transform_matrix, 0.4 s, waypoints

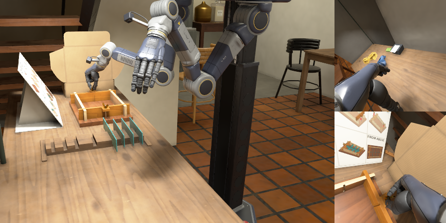R 361 -557 848, 0 0 -100, 28 -96 0, 1, tips 13 34 124, 16 57 125, 7 45 63, -10 43 56, -22 41 51. L 553 197 1071, 9 -12 -99, -74 -67 2, 96, tips 15 12 123, 21 -106 124, 4 -106 125, -13 -107 122, -28 -104 102. Base. Camera 1083 1003 1328, -58 -74 -34, -79 61 3
right matrix: 0.961 0.276 0.003 0.361 0.276 -0.961 0.004 -0.557 0.004 -0.003 -1.000 0.848; gripper: 0.001; thumb: 0.013 0.034 0.124; index: 0.016 0.057 0.125; middle: 0.007 0.045 0.063; ring: -0.010 0.043 0.056; little: -0.022 0.041 0.051
left matrix: 0.669 -0.738 0.092 0.553 -0.727 -0.675 -0.125 0.197 0.154 0.017 -0.988 1.071; gripper: 0.096; thumb: 0.015 0.012 0.123; index: 0.021 -0.106 0.124; middle: 0.004 -0.106 0.125; ring: -0.013 -0.107 0.122; little: -0.028 -0.104 0.102
base: 0.000 0.000 0.000

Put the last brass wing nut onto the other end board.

right matrix: 0.927 -0.376 -0.002 0.359 -0.376 -0.927 -0.003 -0.556 -0.001 0.004 -1.000 0.846; gripper: 0.000; thumb: 0.018 0.045 0.121; index: 0.017 0.048 0.122; ring: -0.010 0.043 0.055; little: -0.021 0.041 0.052
left matrix: 0.669 -0.738 0.092 0.553 -0.727 -0.675 -0.126 0.197 0.155 0.017 -0.988 1.071
